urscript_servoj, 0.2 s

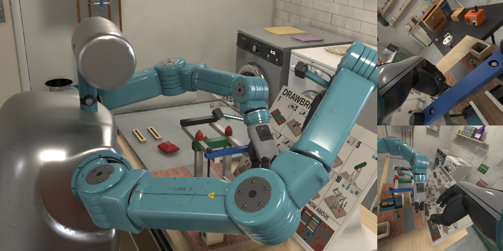R joints 123 55 -67 77 123 -97 -1, 507 -276 292, -27 27 -93, 71 71 0, 32, tips 15 23 124, 21 70 125, 4 70 125. L joints 117 0 -88 74 113 -60 -19, 488 -152 116, 0 0 -100, 1 100 0, 7, tips 16 -37 124, 21 -58 125, 4 -58 125. Torso joints 181. Base. Camera -45 -976 673, 36 85 -39, 92 -38 1
servoj([2.1471, 0.9677, -1.1748, 1.3379, 2.1394, -1.6843, -0.0147]) # right
rq_move(170) # right
set_thumb([0.015, 0.023, 0.124]) # right
set_index([0.021, 0.070, 0.125]) # right
set_middle([0.004, 0.070, 0.125]) # right
servoj([2.0368, -0.0015, -1.5428, 1.2881, 1.9643, -1.0396, -0.3279]) # left
rq_move(237) # left
set_thumb([0.016, -0.037, 0.124]) # left
set_index([0.021, -0.058, 0.125]) # left
set_middle([0.004, -0.058, 0.125]) # left
set_torso([0.181])
set_base([0.000, 0.000, 0.0000])

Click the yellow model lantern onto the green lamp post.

set_thumb([0.015, 0.024, 0.124]) # right
servoj([2.0425, -0.0027, -1.5363, 1.2832, 1.9680, -1.0475, -0.3284]) # left
rq_move(255) # left
set_thumb([0.016, -0.048, 0.120]) # left
set_index([0.020, -0.050, 0.123]) # left
set_middle([0.004, -0.054, 0.123]) # left
